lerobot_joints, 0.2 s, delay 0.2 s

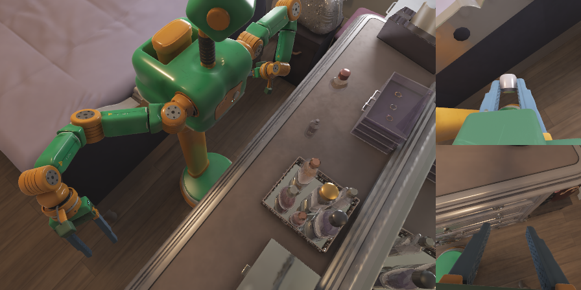R joints 77 133 -54 81 -71 89 -24, 152 -543 1134, 47 -18 -86, -35 -94 0, 54. L joints 2 98 -63 135 -101 78 11, -6 310 890, -71 7 -70, 39 87 -31, 24. Torso joints 836. Camera 427 -408 1818, -29 34 -89, 78 63 -1
{"right_j1.pos": 76.6, "right_j2.pos": 133.1, "right_j3.pos": -54.2, "right_j4.pos": 81.2, "right_j5.pos": -71.1, "right_j6.pos": 89.2, "right_j7.pos": -24.0, "right_grip.pos": 68, "left_j1.pos": 2.0, "left_j2.pos": 97.6, "left_j3.pos": -63.2, "left_j4.pos": 134.9, "left_j5.pos": -100.6, "left_j6.pos": 78.0, "left_j7.pos": 10.7, "left_grip.pos": 30, "t1.pos": 836.5}

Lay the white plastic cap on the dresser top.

{"right_j1.pos": 76.5, "right_j2.pos": 133.1, "right_j3.pos": -54.1, "right_j4.pos": 81.1, "right_j5.pos": -71.1, "right_j6.pos": 89.3, "right_j7.pos": -24.0, "right_grip.pos": 68, "left_j1.pos": 12.6, "left_j2.pos": 121.0, "left_j3.pos": -53.8, "left_j4.pos": 137.1, "left_j5.pos": -82.6, "left_j6.pos": 81.3, "left_j7.pos": -15.5, "left_grip.pos": 0, "t1.pos": 836.5}
